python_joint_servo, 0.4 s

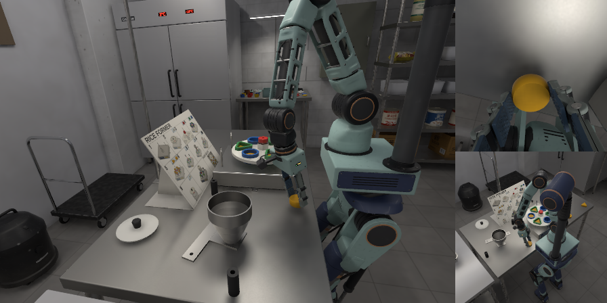R joints -13 23 28 141 -16 35 19, 202 142 55, -22 -16 -96, 59 -81 0, 50. Torso joints 397. Base. Camera 257 839 502, 22 -90 -38, -98 -21 -6
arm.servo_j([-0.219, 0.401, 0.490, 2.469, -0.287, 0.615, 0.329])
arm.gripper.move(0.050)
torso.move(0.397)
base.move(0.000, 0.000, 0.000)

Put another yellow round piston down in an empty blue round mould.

arm.servo_j([0.030, 0.178, 0.506, 2.458, -0.161, 0.814, 0.008])
arm.gripper.move(0.040)
